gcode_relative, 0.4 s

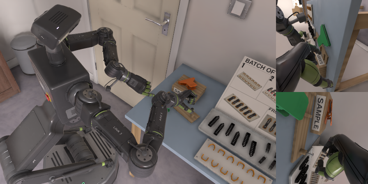R 492 -421 77, 54 -68 -50, 78 62 0, 12, tips 17 28 107, 17 66 108, 7 44 74, -10 41 66, -21 39 59. L 387 -177 51, 77 2 -64, -3 100 0, 59, tips 15 4 124, 15 -97 125, 7 -44 74, -10 -40 66, -22 -39 60. Base. Camera -155 -774 892, 43 53 -73, 81 -59 5

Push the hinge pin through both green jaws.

T1 G91 G1 X7.5 Y-10.0 Z-27.5 A0.0 B0.0 C0.0 S11.4
T2 G91 G1 X0.0 Y0.0 Z0.0 A0.0 B0.0 C0.0 S59.3
